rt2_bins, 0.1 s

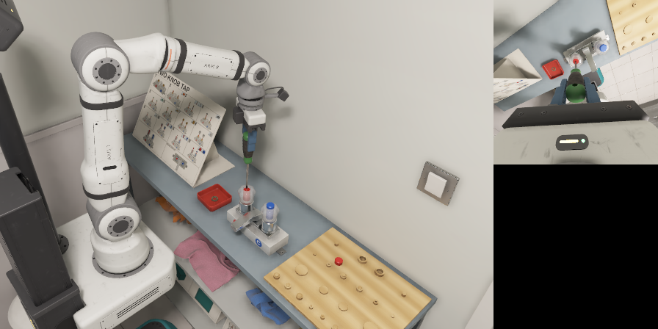R 445 -85 1163, -2 1 -100, -40 -92 0, 31. Base. Camera -249 -807 1873, 54 57 -62, 74 -68 2

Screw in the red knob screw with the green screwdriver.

0 128 128 128 127 128 83 205 128 128 128
